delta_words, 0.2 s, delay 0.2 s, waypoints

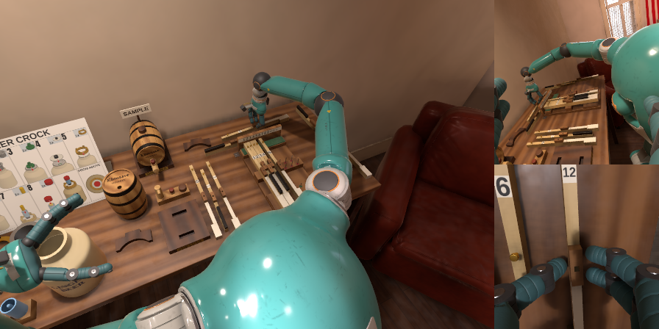R 38 852 995, -7 99 13, -45 -15 88, 17, tips 0 -18 145, 12 17 147, -12 16 146. L -306 500 260, 81 7 58, 52 35 -78, 126, tips 0 75 145, 12 -74 147, -12 -74 147. Base. Camera 893, 0 75 66, 100 0 0

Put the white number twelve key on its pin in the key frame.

R down 2 cw 1 close 1t500500500i500500500m500499500 L right 0 B500500500
